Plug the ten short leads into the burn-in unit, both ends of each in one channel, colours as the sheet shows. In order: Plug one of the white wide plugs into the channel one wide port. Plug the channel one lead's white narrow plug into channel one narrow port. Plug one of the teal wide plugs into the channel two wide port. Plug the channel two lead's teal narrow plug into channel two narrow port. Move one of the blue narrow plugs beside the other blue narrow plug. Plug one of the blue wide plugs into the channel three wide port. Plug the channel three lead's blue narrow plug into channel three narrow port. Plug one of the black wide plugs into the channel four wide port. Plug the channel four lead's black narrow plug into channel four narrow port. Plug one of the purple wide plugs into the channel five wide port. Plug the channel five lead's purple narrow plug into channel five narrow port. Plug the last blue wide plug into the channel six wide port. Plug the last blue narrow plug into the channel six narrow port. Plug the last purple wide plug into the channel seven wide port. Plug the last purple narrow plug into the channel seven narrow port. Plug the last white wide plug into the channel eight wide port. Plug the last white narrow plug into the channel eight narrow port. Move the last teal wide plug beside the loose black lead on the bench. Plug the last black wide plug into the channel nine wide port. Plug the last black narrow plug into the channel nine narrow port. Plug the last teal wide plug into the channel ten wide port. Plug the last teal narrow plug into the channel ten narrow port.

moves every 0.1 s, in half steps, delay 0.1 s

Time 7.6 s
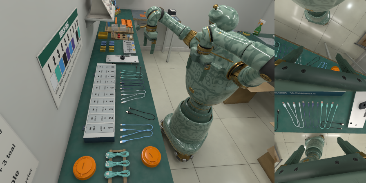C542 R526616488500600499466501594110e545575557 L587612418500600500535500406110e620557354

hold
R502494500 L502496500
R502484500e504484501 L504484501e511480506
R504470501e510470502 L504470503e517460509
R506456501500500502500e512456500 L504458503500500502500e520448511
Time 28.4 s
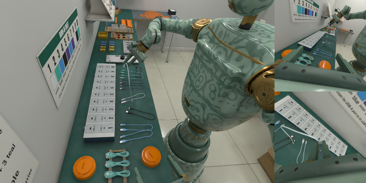C542 R491614432439580496438456565014e537577503 L524624301463521591593500537110e614611267

R518484418455562492500
R524500400460556495500
R529516391464548496500
R530546397469540499500
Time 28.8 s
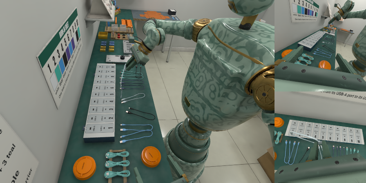C542 R495612414441580497471483594014e523578484 L524624301463521591593500537110e614611267

R526576416476532501500
R515604447482518504500
R502620473491508504500
R482622475495502505500
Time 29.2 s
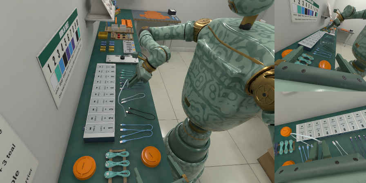C542 R499626399439579497490496599014e520587472 L524624300463521591593500537110e614611267

R464614461497500507500e517556467
R441592440e502532446
R423568425498498502500e492516428
R412538418e488502419
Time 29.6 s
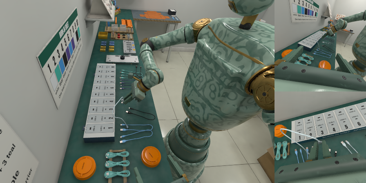C542 R490651389436577497491497600014e523600459 L524624301463521591593500538110e614611267

R405516415498498502500e488490410
R400502414e492482403
R401498416e499478398
R412500428e507480404
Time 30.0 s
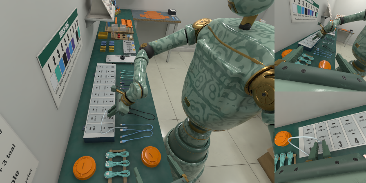C542 R472655373436577497491497600014e521598444 L524624301463521591593500538110e614611267

R424506445e513486413
R447514467e516494437
R466514485
R483510498
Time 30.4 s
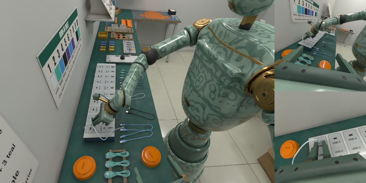C542 R456657360436577497491497600014e524594423 L524624300463521591593500538110e614611267

hold
R498500502
hold
hold
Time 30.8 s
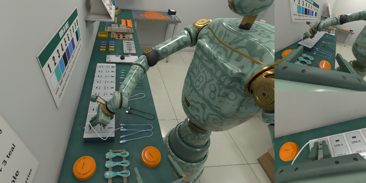C542 R455658360436576496490497600014e524595423 L524624301463521591593500537110e614611267

hold
hold
hold
hold
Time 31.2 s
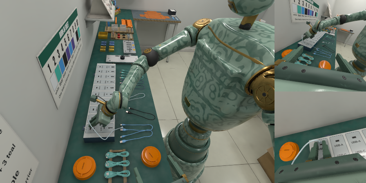C542 R455658360436576496490497600014e524595423 L524624301463521591593500537110e614611267

hold
hold
hold
hold
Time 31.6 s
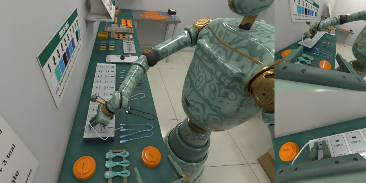C542 R455658360436576496491497600014e524595423 L524624301463521591593500537110e614611267

hold
hold
hold
hold
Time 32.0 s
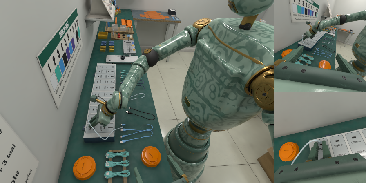C542 R455658360436576496491497600014e524595423 L524624301463521591593500537110e614611267

R500506500496500501500
R500512502494498501500
R500514502
R500514502
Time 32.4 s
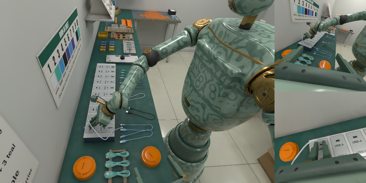C542 R455660361435576494490499599014e524596424 L524624301463521591593500537110e614611267

R500514500
R500514500
R502512500
R502514500
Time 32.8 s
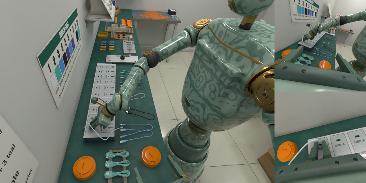C542 R455662361435576494490499599014e525597423 L524624301463521591593500537110e614611267

R500512500
hold
hold
R500510500
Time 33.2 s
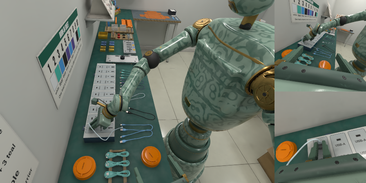C542 R455664361435576494490499599014e526597422 L524624301463521591593500537110e614611267

R500516500
R500520500
R500524500
R500528500
